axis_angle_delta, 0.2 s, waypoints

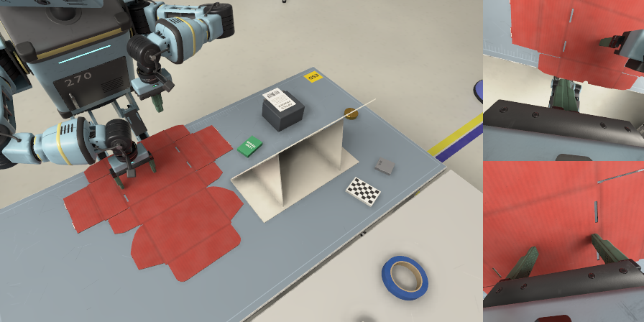R 516 -48 17, -1 0 -100, -1 -100 0, 104. L 422 115 170, 1 -1 -100, 0 -100 1, 0. Base. Camera 1196 -115 879, -49 36 -80, 59 81 0

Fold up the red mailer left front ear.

right position: 0.0 0.0 -1.2; rotation: 0.04 -0.99 -0.12 1.0
left position: -0.3 6.4 -7.0; rotation: 0.81 0.59 -0.01 0.6; gripper: 0.0
base: 0.0 -0.1 0.0
